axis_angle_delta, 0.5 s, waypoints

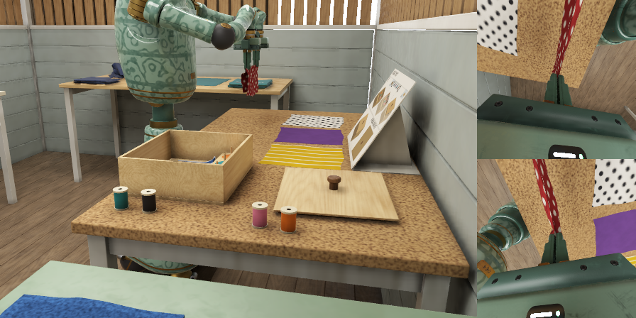R 375 64 1045, 1 0 -100, 100 -2 1, 2. L 379 244 1043, 0 0 -100, -100 2 0, 2. Base. Camera 765 -1806 1202, -21 93 -29, 97 22 0

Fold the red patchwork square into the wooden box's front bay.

right position: 0.0 0.0 0.0; gripper: 0.2
left position: 0.0 0.0 0.0; gripper: 0.0
base: 0.0 0.0 0.0
